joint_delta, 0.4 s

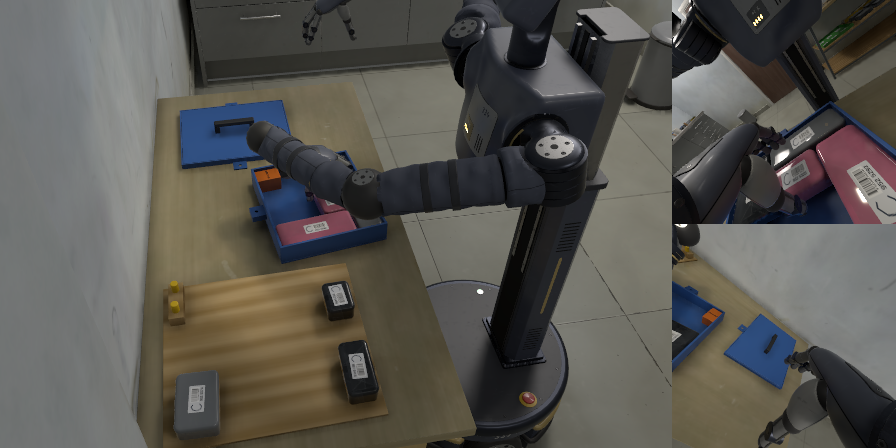R joints 64 122 -54 122 105 -57 6, 344 -492 263, 0 0 -100, 100 0 0, 96, tips 15 -12 123, 21 106 124, 4 106 125, -13 107 122, -28 104 102. L joints 77 -9 -89 50 124 -102 -109, 412 -113 76, -21 -3 -98, 97 15 -21, 84, tips 15 3 125, 21 -96 126, 4 -95 126, -13 -95 122, -28 -97 106. Torso joints 600. Base. Camera 595 1012 1040, -13 -72 -69, -98 17 0

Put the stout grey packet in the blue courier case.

R501501500499502499498500t500500500 L506732546683507647686505t500502500i500497500m500496500r500497500l500497499 T499 B500500500
